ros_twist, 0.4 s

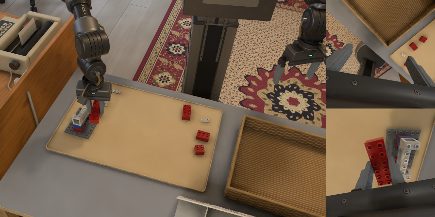R 528 -469 116, 1 0 -100, -1 -100 0, 30. L 527 161 333, 0 0 -100, 31 -95 0, 110. Camera 1373 -275 1087, -67 3 -74, -3 100 7

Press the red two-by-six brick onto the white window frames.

right_twist: {linear: {x: -0.049, y: -0.114, z: -0.002}, angular: {x: 0.01, y: 0.00, z: -0.51}}
right_gripper: {position: 0.018}
left_twist: {linear: {x: 0.000, y: 0.000, z: 0.000}, angular: {x: 0.00, y: 0.00, z: 0.00}}
left_gripper: {position: 0.110}
